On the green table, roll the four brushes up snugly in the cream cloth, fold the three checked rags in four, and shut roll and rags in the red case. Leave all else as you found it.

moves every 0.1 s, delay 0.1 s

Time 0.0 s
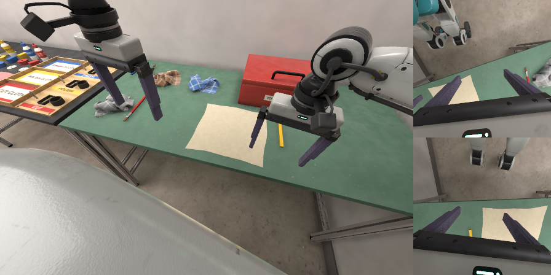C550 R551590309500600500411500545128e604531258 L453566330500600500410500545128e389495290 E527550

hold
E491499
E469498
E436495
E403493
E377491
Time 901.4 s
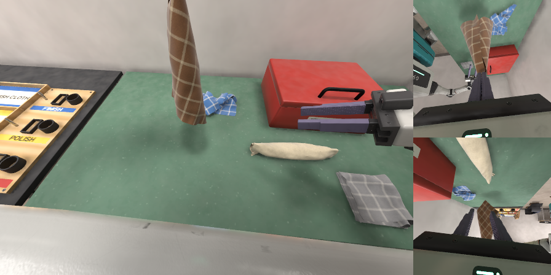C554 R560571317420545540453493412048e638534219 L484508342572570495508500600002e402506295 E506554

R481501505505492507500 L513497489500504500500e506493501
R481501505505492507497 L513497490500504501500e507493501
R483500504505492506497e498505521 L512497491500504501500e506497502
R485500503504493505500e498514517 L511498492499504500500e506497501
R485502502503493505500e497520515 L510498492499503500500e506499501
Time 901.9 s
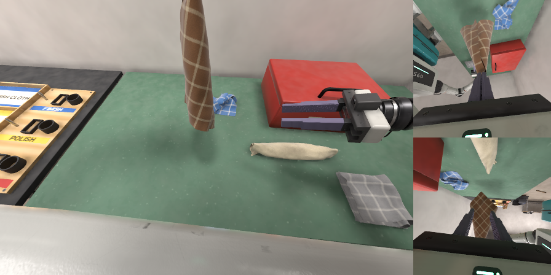C554 R550571320410531529468496405048e637534232 L491506336570571490515500599002e406504296 E506554

R484501504504493506500e495524518 L511497491500503500500
R485501504504493506500e495520517 L511497491500503500500
R491500502503496504500e497511509 L507499495500502500500
Re499504502 L502500498
hold
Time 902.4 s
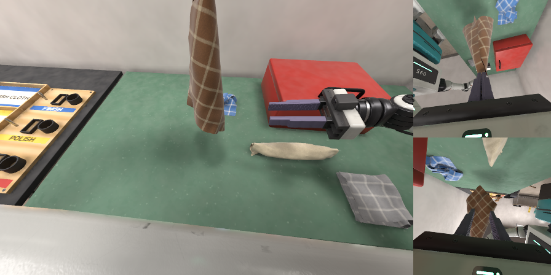C555 R543571321404521520480500402045e635543240 L496505332569571485520501598002e409503297 E506554

hold
hold
hold
hold
hold
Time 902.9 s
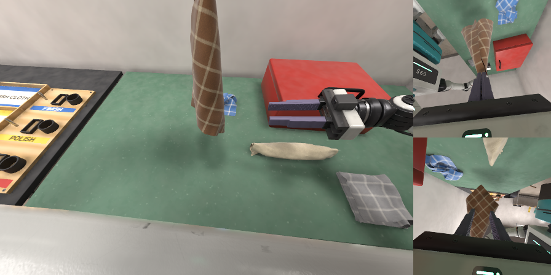C554 R543571321404521520480500402045e635543240 L496505332569570485520500598002e409503297 E506554

hold
hold
hold
hold
hold
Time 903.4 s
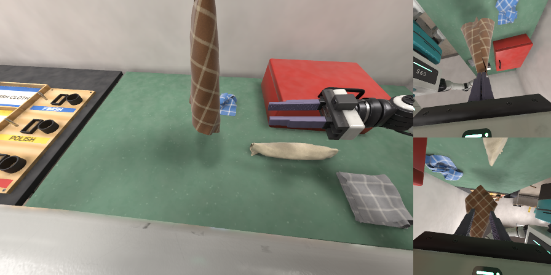C554 R543571321404521520480500402045e635543240 L496505332569571485520500598002e409503297 E506554

hold
hold
hold
hold
hold
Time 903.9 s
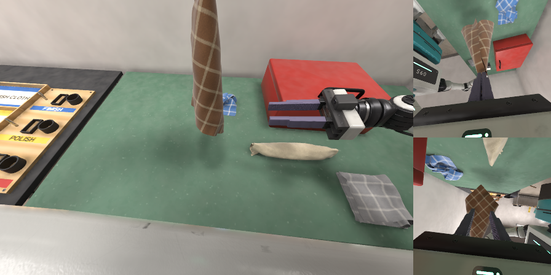C554 R543571321404521520480500402045e635543240 L496505332569571485520500598002e409503297 E506554

hold
hold
hold
hold
hold
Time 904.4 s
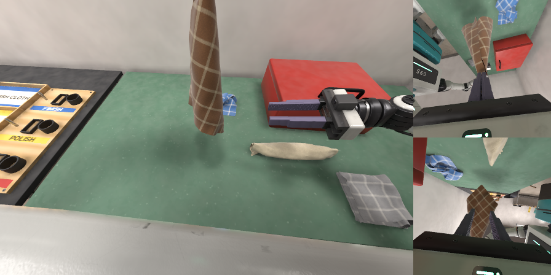C554 R543571321404521520480500402045e635543240 L496505332569571485520500598002e409503297 E506554

hold
hold
hold
hold
hold
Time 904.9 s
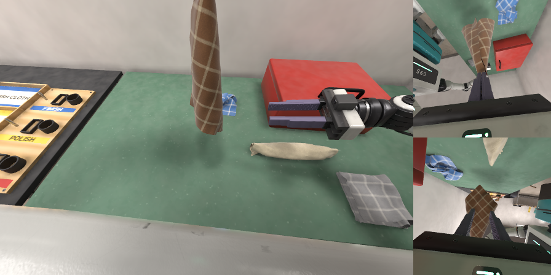C554 R543571321404521520480500402045e635543240 L496505332569571485520500598002e409503297 E506554

hold
hold
R499500500 L501500500500493501500
R497501499500501500500 L501500500500486502500
R496501499e500504498 L500500500500484502500
R497500500500502500500e500505497 L501500501499484501500
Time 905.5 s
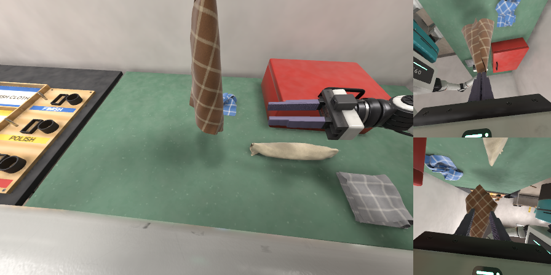C555 R542571321404521520479500402045e635543239 L496505332569572493510501600002e406502295 E506554

R497501500e500505497 L501500501499484501500
R497501499500501500500 L500501500499484502500
R497500499500501500500 L500500500499484502500
R497500500500502500500 L500501501499484502500
R497501500 L500501501500484502500
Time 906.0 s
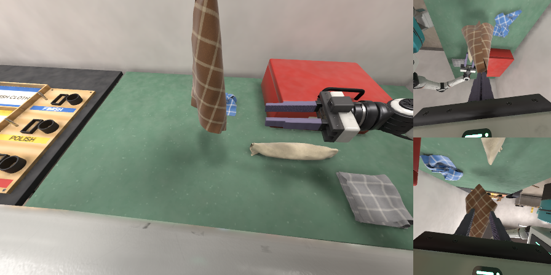C554 R540572321405521523477500403045e635545238 L497506332566574513479502598002e400499290 E506554

R497501499500501501500e500505497 L500500500500484502500e497488489
R497500499500501501500e500505497 L500500500499483502500
R497501500500502500500e500504497 L499500500499483502500
R497500500500502500500e500503497 L499501500500484502500
R497501499e500503498 L499501500500484502500
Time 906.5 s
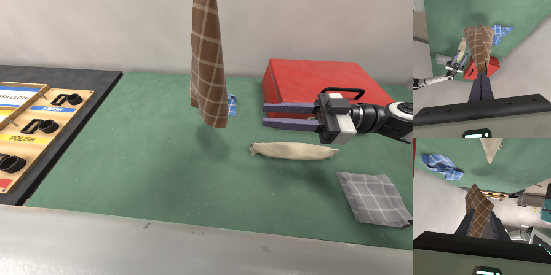C554 R538572321405520526474500403045e635547237 L497506332556576531449502586002e399493285 E506554

R497501500500501500500e500503498 L499501500499484502500
R497500500500502500500e500503497 L499500500499484502500
R497500499 L498500499499484502500
R497500499500501500500 L498501499499484502500
R497501500 L499501500499484501500
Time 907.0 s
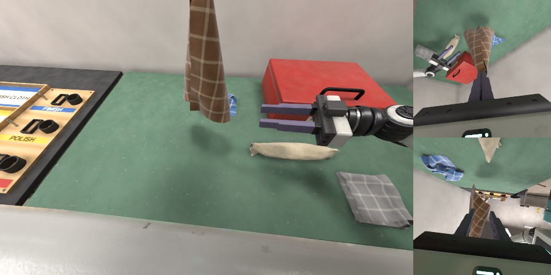C554 R537572320406520528472500404045e635548236 L496506332542579546426500567002e403485281 E506554

R497501499500502501500e499505498 L500501500498483500500
R496500499e499506498 L500501500497483500500
R497501499500501500500e500503498 L499500500497484501500
R497501500500501500500e500503498 L499501501497484501500
R497500500500502500497e500503497 L499501501497484500500
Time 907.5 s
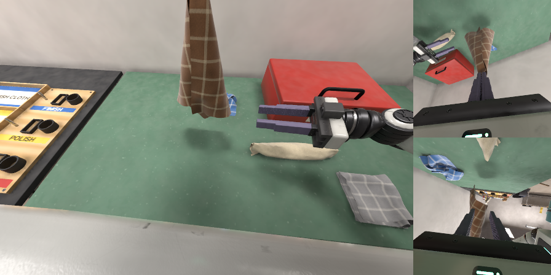C554 R535572320407519530469500405045e635550235 L496507332525581553409501541002e411478278 E506554

R497500499e500503497 L499501500497484500500
R497501499500501500500e500503498 L499500499498484500500
R497501500500501500500e500502499 L499501499498484500500
R497500500500502500500e500503497 L500501499497484500500
R497500499e500502498 L500501500497484500500
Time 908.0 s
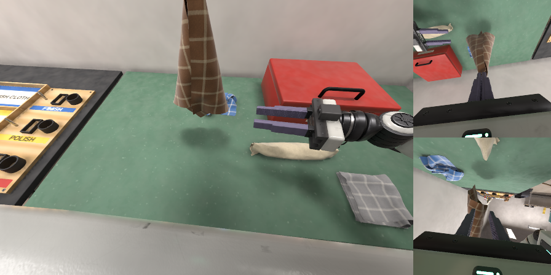C554 R533573320407519533467500406042e635552234 L495507332508584554401503511002e420473276 E506554

R497501499500501500500 L499501499497484501500
R497501500500501500500 L499501499497483501500
R497500500500501500500 L499500499497483500500e522493497
R497500499500502501500 L499501499498484500500
R497501499 L500501498498484500500
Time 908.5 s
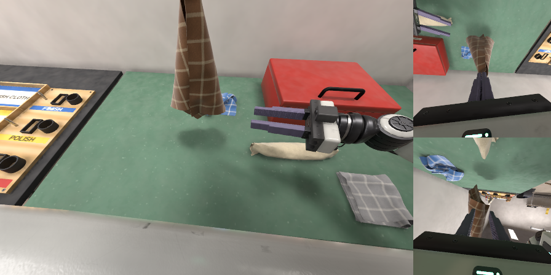C554 R532573320408519535464500407042e635552234 L495508332492587548402502479002e432469275 E506554

R497501500500501500500 L500501498497484501500
R497501500500501500500 L500501499497484500500
R497500499500502500500 L499501499498485498500
R497500499 L498501499499485497500
R497501499500501500500 L498501500500485496500
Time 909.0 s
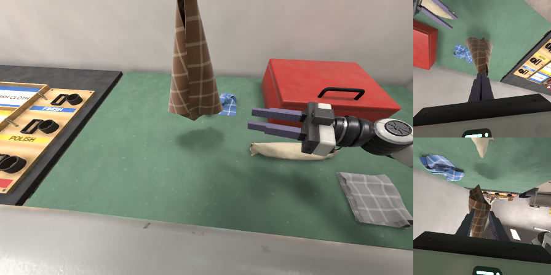C554 R530573319409518538462500408042e635552233 L494508331479590539413501451002e442469275 E506554

R497501500500501500500 L499501500500485496500e507500498
R496501500500502500500 L500501499500486496500
R496500499 L500501499500486496500
R497500499500501500500 L499501500500485495500
R497500500500501500500 L499501500500485495500
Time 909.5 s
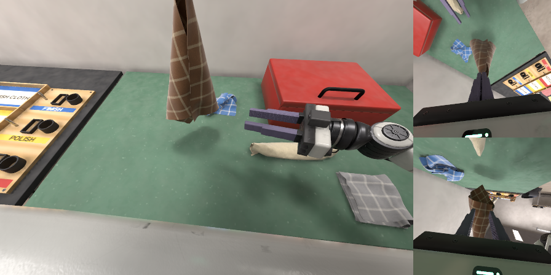C554 R528574319410518540459500409042e635552233 L494509330476591533430507429002e446469276 E506554

R497500499500502501500 L499501499499486496500
R497500499 L499501499499486496500
R498501500500501500500 L499501500500485496500
R497501500500501500500 L499501500500485496500e505500499
R497501499500502500500 L500501499500485496500
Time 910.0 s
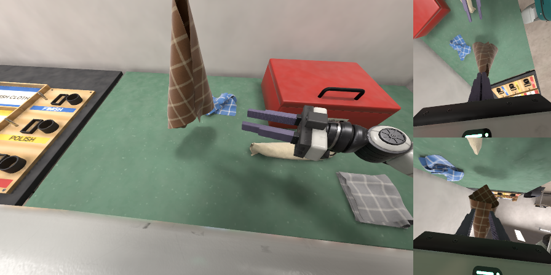C554 R527574319411518542457499410042e635553233 L493509330476594525454512412002e449470277 E506554

R497501499 L500501499500485495500
R497500499500501500500 L500501500500486495500
R497500500500501500500 L499501500499486496500
R497500500500502500500 L499501499499485496500
R497501499 L500502499500485496500
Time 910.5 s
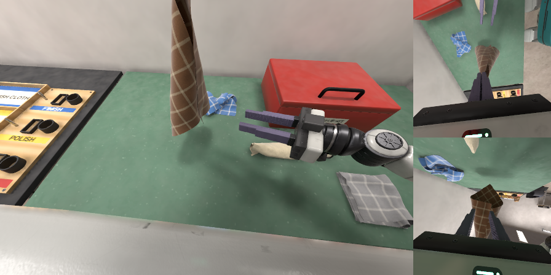C554 R525574318412518545455499411042e635553234 L493510330478596518481514403002e450471278 E506554

R497501499501501500500 L500501500500485496500
R497500499 L500501500500486496500
R498500500500501500500 L500501500500492497500
L500500500
hold
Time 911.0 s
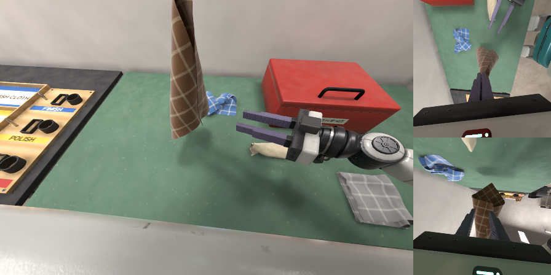C554 R523574318413517547453500412042e635553234 L493511330481597512506514401002e450472279 E506554

hold
hold
hold
hold
hold
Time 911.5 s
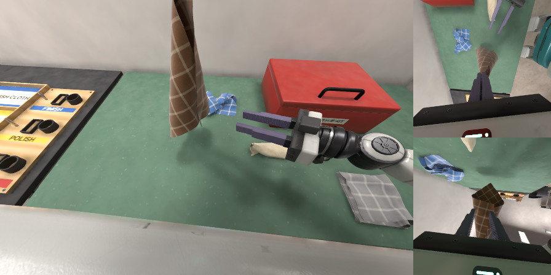C554 R523574318413518547452500412042e635553234 L493510330481597513506514401002e450472279 E506554

hold
hold
hold
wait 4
R497502499500502501497 L500500500501496500500e503498496
R494503498501504501496 L500500500501492499500
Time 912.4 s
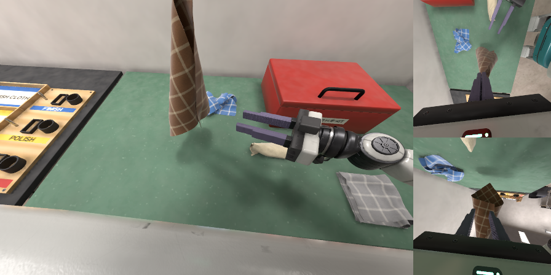C554 R523575318414517547452500412042e635553234 L493511330481597512506514401002e450472279 E506554

R493503497501504501500 L500499499502491499500
R493504497501504501500 L500500500502491499500
R493504496501505501500 L500500500502491499500
R493503497501505501500 L500500500501491499500
R493503497501505501500 L500500500501491499500
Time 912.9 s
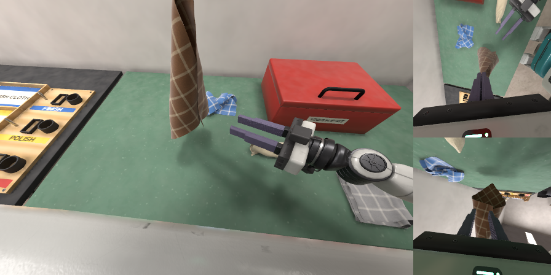C554 R519576316418515555445500417038e634553235 L493510330481597512523517404002e451471277 E506554

R493503497501504501496 L500501500502491499500
R493503497501504501500 L500500500502491499500
R494504497500505502495 L500499500502491498500
R494504497501505502500 L500500500502491498500
R493504497501504501500 L500500500502491499500
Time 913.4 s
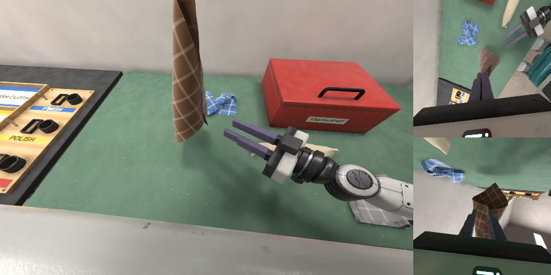C554 R516578315423511562437500422033e633555238 L493510330481597512540519410002e451471277 E506554

R493504496501504501500 L500500500501491499500
R493503497501505501500 L500500500501491499500e503498496
R493504497501505501500 L500500500502491499500
R494503497500504501497 L500499500502492499500e503496493
R497502498 L500500500501495499500
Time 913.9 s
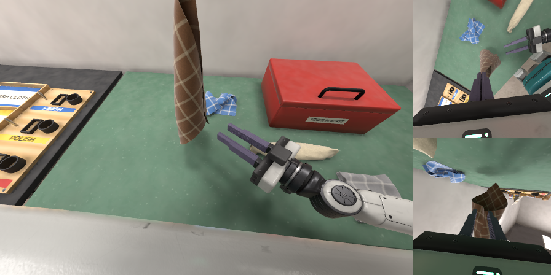C554 R512581313428509569431500428033e630561242 L493510330481597512555521419002e452470276 E506554

hold
hold
R500500500
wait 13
R496500503501500500496
R492501506501500500492
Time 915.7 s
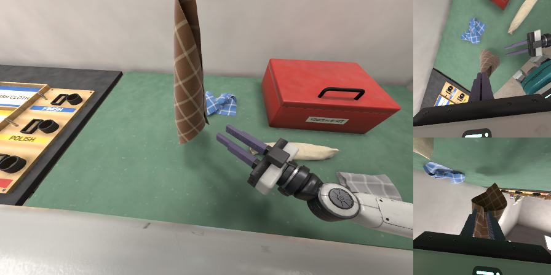C554 R511581313429509569430499428030e630562242 L493510330481598512557521421002e453470275 E506554

R490501507
R491501507500500499488
R491501507
R491501506
R493501506500501500500
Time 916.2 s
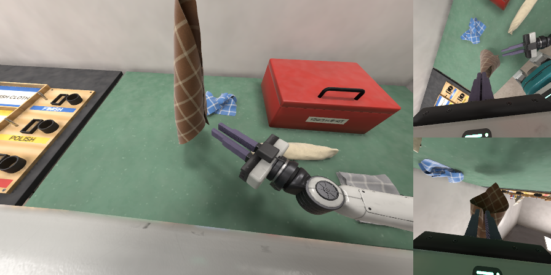C554 R506581316429509570430500428018e626565249 L493510330481597512557521421002e453470274 E506554

R495501505
R496501505500500500500
R495500505
R495500505
R495501505
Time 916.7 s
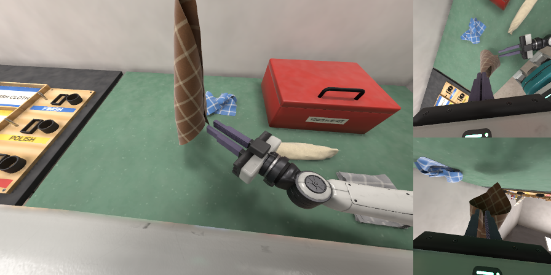C554 R503582319429509570430501429018e623567253 L493510330481597512557521421002e453470274 E506554

R495501505
R495500505
R495500505
R496501505
R496501505
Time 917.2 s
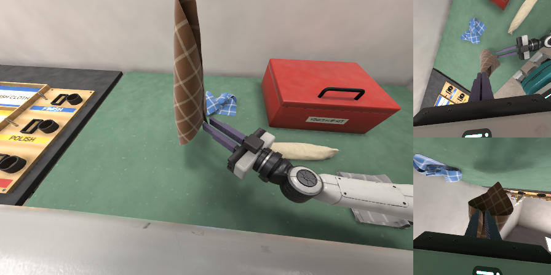C554 R500582322429509570430501429018e621568257 L493510330481597512557521421002e453470274 E506554

R495500504
R497500503
hold
hold
hold
